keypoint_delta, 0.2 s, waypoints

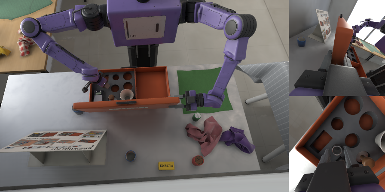R -253 1048 538, 14 97 21, 84 -1 -54, 45. L 123 897 357, -98 18 -1, -5 -25 97, 34. Base. Camera 1111, -1 92 40, 100 1 0

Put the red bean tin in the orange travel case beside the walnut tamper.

R498463487502500501498501495 L500500500500501496500498505 B500500500
